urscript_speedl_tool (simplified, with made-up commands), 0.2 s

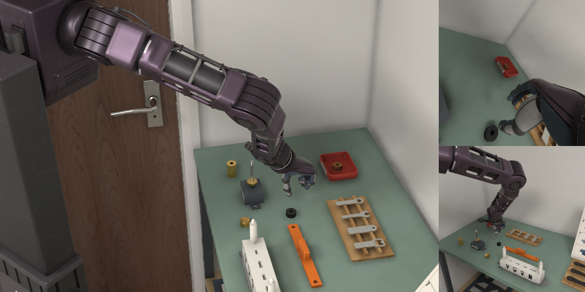R 147 1115 1419, 2 100 1, 82 -2 57, 37, tips 12 14 105, 20 65 105, 6 64 105, -8 34 55, -18 33 50. Base. Camera 2041, -2 57 82, 100 4 0

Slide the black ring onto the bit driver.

speedl(in_tool([-0.021, -0.087, 0.055, 0.04, 0.01, -0.09]), a=5)
rq_move(136)
set_thumb([0.000, 0.000, 0.000])
set_index([0.000, 0.000, 0.000])
set_middle([0.000, 0.000, 0.000])
set_ring([0.000, 0.000, 0.000])
set_little([0.000, 0.000, 0.000])
set_base([0.000, 0.000, 0.00])
